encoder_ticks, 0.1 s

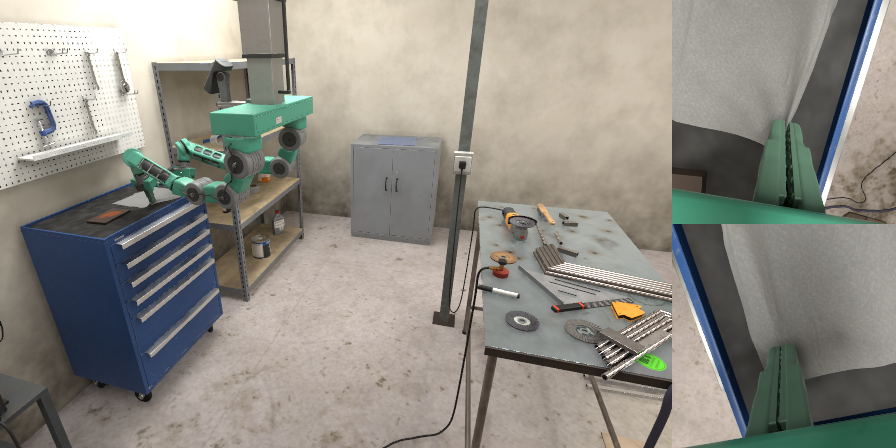R joints -6 23 54 30 146 132 52, 600 -116 78, 1 24 -97, 100 -2 0, 0. L joints -7 29 43 40 139 143 45, 603 107 106, 0 -24 -97, -100 2 0, 2. Torso joints 283. Base. Camera -783 1549 774, 28 -87 -40, -95 -30 -1
1981,2313,2660,2390,3709,3553,2644,0,1972,2383,2539,2499,3628,3670,2557,2,283,0,0,2048

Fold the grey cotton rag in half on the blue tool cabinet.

1982,2310,2662,2391,3708,3555,2642,0,1972,2382,2540,2499,3627,3672,2557,4,283,0,0,2048
